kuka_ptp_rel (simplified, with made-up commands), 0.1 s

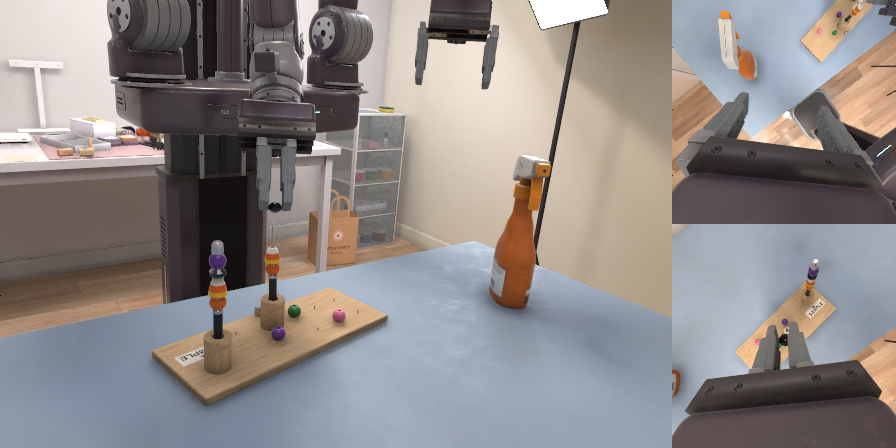R joints -21 23 26 123 -124 33 -12, 442 -149 173, 55 -27 -79, -42 -91 1, 16. L joints 16 -5 14 127 35 38 91, 372 198 324, 28 -29 -92, -72 -69 0, 94. Torso joints 785. Base. Camera 971 -428 330, -78 55 -30, 56 83 6

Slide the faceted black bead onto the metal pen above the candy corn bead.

R: PTP_REL {A1 0.58, A2 0.20, A3 -0.05, A4 -0.37, A5 -0.36, A6 -0.20, A7 -0.25}
R: GRIP(12.5)
